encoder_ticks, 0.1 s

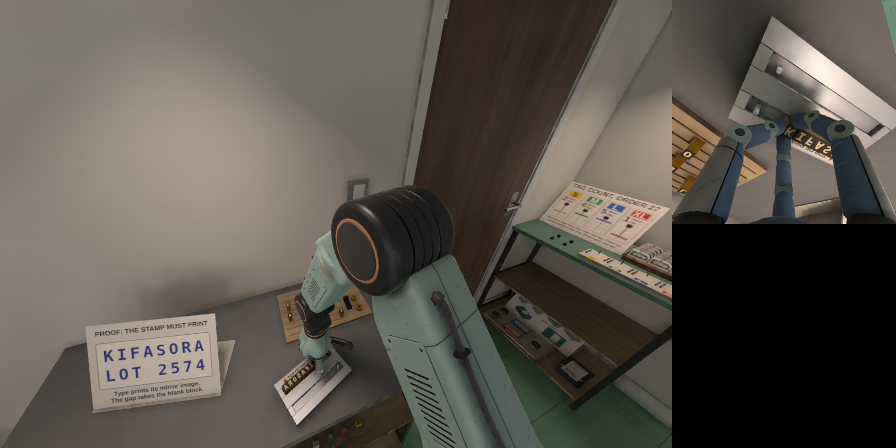R joints -13 29 119 -2 25 -97, 407 102 38, 2 1 -100, -37 93 1, 11, tips 0 -6 145, 16 9 146, -15 8 146. Torso joints 301. Base. Camera 54 178 726, 80 -31 -52, -36 -93 0
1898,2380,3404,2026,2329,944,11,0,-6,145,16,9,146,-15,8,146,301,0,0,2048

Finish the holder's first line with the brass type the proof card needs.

1894,2379,3405,2025,2327,949,0,0,0,142,1,3,138,0,4,139,301,0,0,2048
